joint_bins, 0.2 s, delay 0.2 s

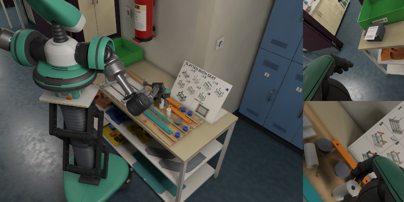R joints -45 40 24 109 35 -39 18, 287 -487 113, 0 0 -100, 95 -30 0, 24, tips 15 27 124, 24 66 126, 6 65 126, -10 40 59, -21 40 54. L joints 23 123 -50 138 56 -24 58, 328 379 331, 0 0 -100, -100 -1 0, 96, tips 15 12 123, 21 -106 124, 4 -106 125, -13 -107 122, -28 -104 102. Torso joints 421. Base. Camera -1022 -634 1220, 75 13 -65, 18 -98 2

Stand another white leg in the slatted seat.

135 122 123 139 113 115 137 25 128 128 128 128 128 128 128 128 128 128 129 127 128 129 127 128 128 128 128 128 128 128 255 128 128 128 128 128 128 128 128 128 128 128 128 128 128 128 128 128 128 128
